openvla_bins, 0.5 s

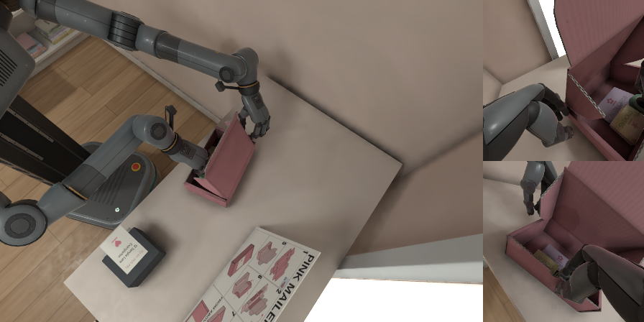R -138 4 886, -6 33 94, 93 36 -6, 0, tips 17 35 124, 24 52 125, 6 51 125, -13 50 121. L 20 -98 903, -26 51 82, -71 -68 20, 20, tips 17 -28 124, 25 -64 124, 6 -65 125, -14 -66 121. Base. Camera 878, 1 -38 -92

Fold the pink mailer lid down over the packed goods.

128 128 128 128 128 128 62 128 118 128 129 143 127 128 140 128 127 141 128 128 128 128 128 128 128 60 128 128 128 128 128 128 128 128 128 128 128 128 128 128 128
